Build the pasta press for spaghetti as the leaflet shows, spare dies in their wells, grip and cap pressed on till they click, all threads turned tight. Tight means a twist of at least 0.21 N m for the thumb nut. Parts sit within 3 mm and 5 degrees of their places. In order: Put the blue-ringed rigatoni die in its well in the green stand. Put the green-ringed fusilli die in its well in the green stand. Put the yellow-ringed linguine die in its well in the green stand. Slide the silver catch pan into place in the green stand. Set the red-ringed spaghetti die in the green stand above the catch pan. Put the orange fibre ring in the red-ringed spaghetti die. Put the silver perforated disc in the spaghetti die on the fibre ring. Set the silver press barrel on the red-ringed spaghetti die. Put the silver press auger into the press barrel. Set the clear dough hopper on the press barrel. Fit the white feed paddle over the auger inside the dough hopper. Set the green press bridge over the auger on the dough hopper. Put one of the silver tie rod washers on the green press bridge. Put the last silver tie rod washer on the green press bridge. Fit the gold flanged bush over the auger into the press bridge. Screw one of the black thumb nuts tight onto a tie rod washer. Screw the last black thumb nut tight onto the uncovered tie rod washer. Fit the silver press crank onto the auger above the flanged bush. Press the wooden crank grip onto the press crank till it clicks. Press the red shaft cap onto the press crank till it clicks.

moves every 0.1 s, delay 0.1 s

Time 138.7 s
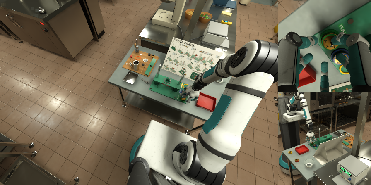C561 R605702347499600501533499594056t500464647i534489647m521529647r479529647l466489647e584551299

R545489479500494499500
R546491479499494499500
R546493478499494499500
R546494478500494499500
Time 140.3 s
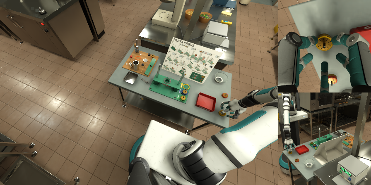C561 R673703315499600500502500600056t500464647i534489647m521529647r479529647l466489647e618562279

hold
hold
hold
R500499500
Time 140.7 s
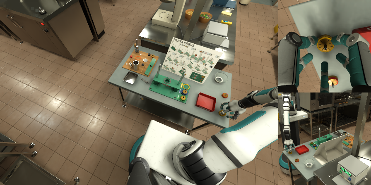C561 R673704315500600500502500600056t500464647i534489647m521529647r479529647l466489647e618563280

R499499501
hold
hold
hold
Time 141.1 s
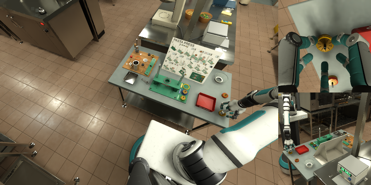C561 R673704316500600500502500600056t500464647i534489647m521529647r479529647l466489647e618563280

R499510499t500498500i502499500m502503500r498502500l498499500
R499521500t500497500i503499500l497499500
R499523500r498502500
R500517500
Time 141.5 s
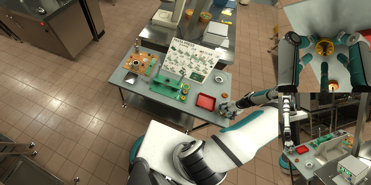C561 R673710316500600500502500600060t500462647i536488647m522531647r478531647l464489647e620566281

R499509499
hold
hold
Rt500503500i498501500m499498500r502498500l503501500
Rt500506500i495502500m497495500r504496500l506502500
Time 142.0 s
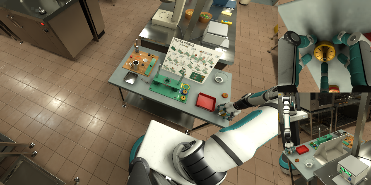C561 R673713316500600500502500600062t500461647i537488647m523532647r477531647l463488647e621569282

Rt500506500r504496500
Rt500506500i495501500m497495500r503495500l506502500
Rt500506500i494501500m496495500r503495500l506502500
Rt500506500i495501500r503495500l506502500
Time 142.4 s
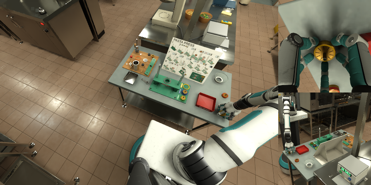C561 R673713316500600500502500600050t500467647i533490647m520527647r481527647l468490647e621569282

Rt500501500i495502500m496495500r503495500l506502500
Rt500503499i498501499m498498499r502498499l503501499
Rt500507497i493502497m495494497r504494497l507502497
Rt500510496i489504495m493490494r507491495l512503494
R500497500t500511495i487504494m492488494r508489494l514504493
R499489500m492489494
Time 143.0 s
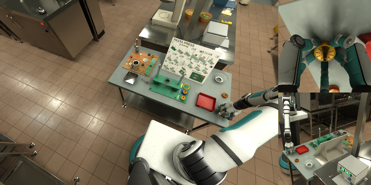C561 R673713316500600500502500600043t500471647i529491647m518524647r483524647l473491647e621569282

R498478502500499500500
R490470509
R480467519500498500500
R471471528500497500500
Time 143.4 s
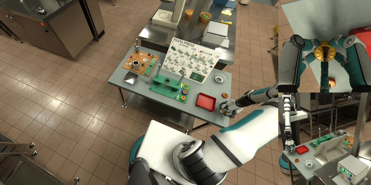C561 R670704319500600500501500600042t500471647i528491646m518524647r483524647l473492647e618564281

R465477534500496500500
R463482537500496500500
R463486538500496500500
R462489538500496501500
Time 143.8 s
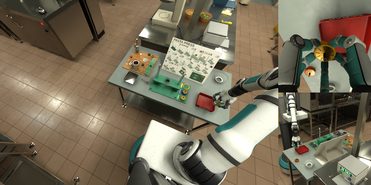C561 R654695336501600500495500600042t500471647i528491646m518524647r483524647l473492647e605556288

R462491538500496501500
R462493539501496500500
R462495539501496500500
R462498538500496501500
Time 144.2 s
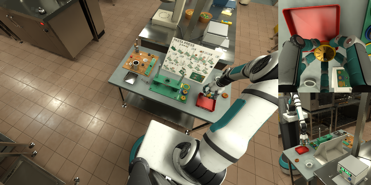C561 R638692353500600500489500599042t500471647i528491646m518524647r483524647l473492647e596556296

R462499538500496501500
R462502538501496500500
R463505538501496500500
R466509534500496500500
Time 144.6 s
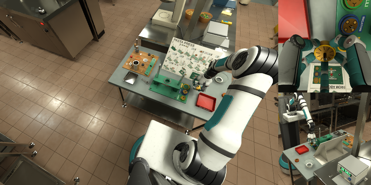C561 R622694370500600500483500599042t500471647i528491646m518524647r483524647l473492647e589561304

R471513529500497501500
R480514519501498501500
R490513510
R497508503501499500500
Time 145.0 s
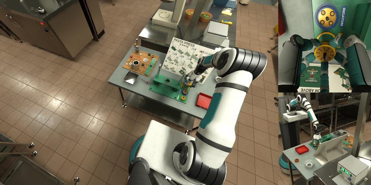C561 R613699379500600499480501598042t500471647i528491646m518524647r483524647l473492647e585566309

R499503500
hold
hold
hold
Ri487502495m493488494l512504495
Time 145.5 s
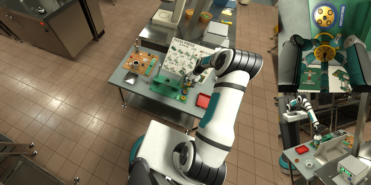C561 R613701380500600500479500598042t500471647i528491646m518524647r483524647l473492647e585568311

hold
R502498498
hold
hold
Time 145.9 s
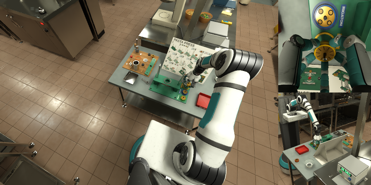C561 R613701380500600500479500598042t500471647i528490646m518523647r483524647l473492647e585568311

hold
R500508499
R500517499
R500518498500500501500
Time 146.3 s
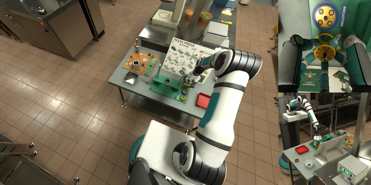C561 R613705380500600500479500598042t500471647i528490646m518523647r483524646l473492647e586571312

R501512499
R501509498t500510496i488504495m492489494l513503495
R500507499
R500503499
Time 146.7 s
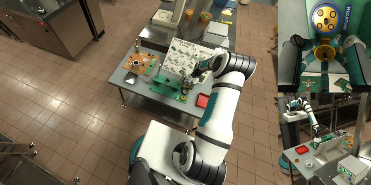C561 R613710379499600500479500598042t500471647i528491646m518524647r483523646l473492647e587574313

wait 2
R501499499t500507497i490502496m494491496r505492496l510502496
Rt500502499i497501499m498497499r502497499l503501499
Rt500499500i501500500m500501500r500501500l499500500
Rm500501500
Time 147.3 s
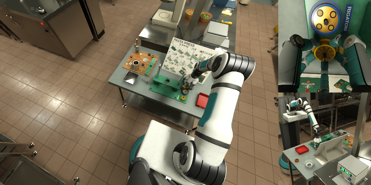C561 R613711380499600500479500598043t500470647i529490647m518524647r483523647l473491647e587575314

Rm500501500r499501500l499500500
Rt500499500i500500499m500501500l499500500
Rt500497500i502499500m502502500r498502500l497499500
Rt500494500i505498500m503505500r497504500l493497500
Rt500496500i505498500m503504500l494498500
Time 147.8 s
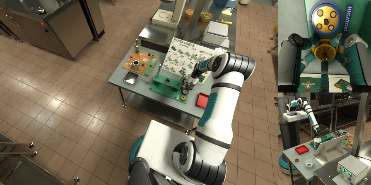C561 R613711380499600500479500598049t500467647i531490647m520526647r481526647l470491647e587575314

Ri503499500m501502500l497499500
Ri500500499
Ri499500500
R500497499
R500488499
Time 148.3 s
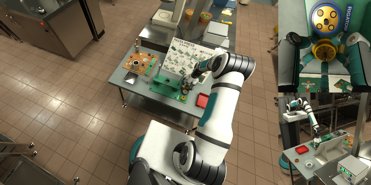C561 R613710380499600500479500598056t500464647i534489647m521529647r479529647l466489647e587574314

R500476499m500500499
R500463498
R500453498
R500447500
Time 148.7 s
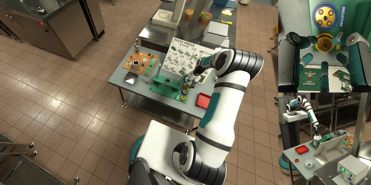C561 R613696380499600500479500598056t500464647i534489647m521529646r479529647l466489647e585565309

R499446501
R494447508500497500500
R487451515500494500500
R478459524499491500500
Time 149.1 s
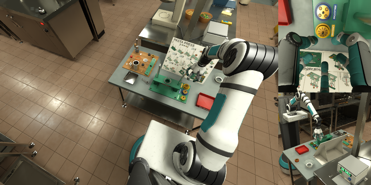C561 R611676382499600500476499597056t500464647i534489647m521529646r479529647l466489647e582556304

R472466530499489500500
R466474533500487500500
R463479533501486500500
R460485532501484501500
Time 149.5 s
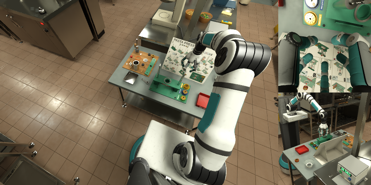C561 R596662398500600500458500591056t500464647i534489647m521529646r479529647l466489647e574557307

R458489531500483501500
R456493529500483500500
R454496526501483500500
R452499522501482500500
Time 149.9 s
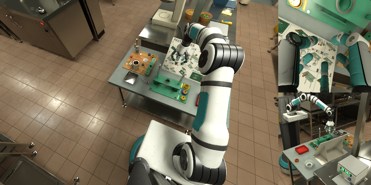C561 R580659409500600499439500579056t500464647i534489647m521529646r479529647l466489647e568563313

R450502519501482500500
R449505515500482500500
R448507511500482501500
R448510506501482501500
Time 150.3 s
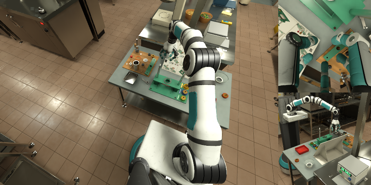C561 R558661418500600499420501560056t500464647i534489647m521529646r479529647l466489647e559572318

R448512502501482500500
R448513498501482500500
R449516495500483500500
R450517491500484501500
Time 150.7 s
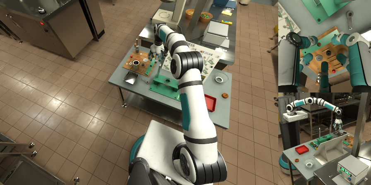C561 R536667419500600500407500536056t500464647i534489647m521529646r479529647l466489647e549578321

R451520488500484501500
R453521485501485500500
R455523483501485500500
R457526482500486500500
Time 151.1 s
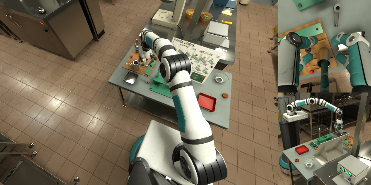C561 R512677414500600500401500511056t500464647i534489647m521529646r479529647l466489647e536581320

R459529481500487500500
R462532480500488501500
R466535480500490501500
R473536484500492500500
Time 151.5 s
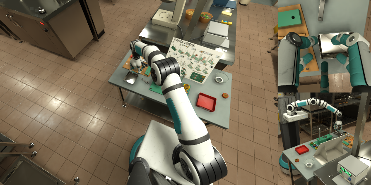C561 R496692407500600500400500493056t500464647i534489647m521529646r479529647l466489647e528586319

R481535488501494500500
R490529492501497501500
R495521495
R499510498500499500500
